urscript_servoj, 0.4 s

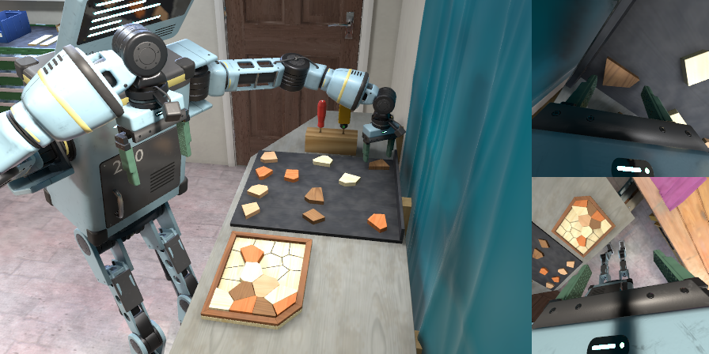R joints 130 35 -77 97 -63 113 -109, 399 -167 447, 0 0 -100, 0 -100 0, 110. L joints 90 69 -94 48 97 -74 -55, 426 698 56, -1 2 -100, -54 -84 -1, 78. Torso joints 492. Base. Camera 998 -584 877, -54 64 -55, 78 63 -3
servoj([2.2769, 0.6118, -1.3473, 1.6985, -1.0932, 1.9775, -1.9083]) # right
rq_move(0) # right
servoj([1.5626, 1.2097, -1.6404, 0.8343, 1.6861, -1.2942, -0.9609]) # left
rq_move(73) # left
set_torso([0.492])
set_base([0.000, 0.000, 0.0000])

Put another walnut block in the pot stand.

servoj([2.2689, 0.6133, -1.3506, 1.6995, -1.0960, 1.9739, -1.9111]) # right
servoj([1.5219, 1.1668, -1.6791, 0.7613, 1.7725, -1.2323, -1.0273]) # left
set_torso([0.493])
